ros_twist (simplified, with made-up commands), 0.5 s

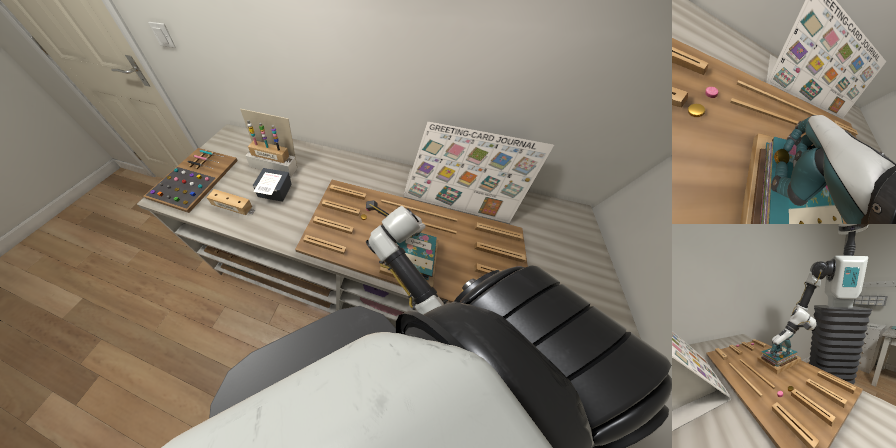R 332 -403 84, 1 0 -100, 41 -91 0, 9, tips 17 30 106, 18 63 108, 6 45 64, -10 42 58, -22 41 52. Base. Head -25 55. Camera 54 -33 733, 52 -24 -82, -42 -91 0

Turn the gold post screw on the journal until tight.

twist: {linear: {x: -0.001, y: 0.004, z: 0.000}, angular: {x: 0.00, y: 0.00, z: -1.26}}
gripper: {position: 0.000}
thumb: {thumb_x: 0.000, thumb_y: 0.002, thumb_z: -0.002}
index: {index_x: 0.001, index_y: -0.001, index_z: -0.002}
middle: {middle_x: 0.000, middle_y: 0.000, middle_z: -0.002}
ring: {ring_x: 0.000, ring_y: 0.002, ring_z: -0.001}
little: {little_x: 0.000, little_y: 0.000, little_z: 0.000}
cmd_vel: {linear: {x: 0.000, y: 0.000}, angular: {z: 0.000}}
head: {pan: 0.00, tilt: 0.00}
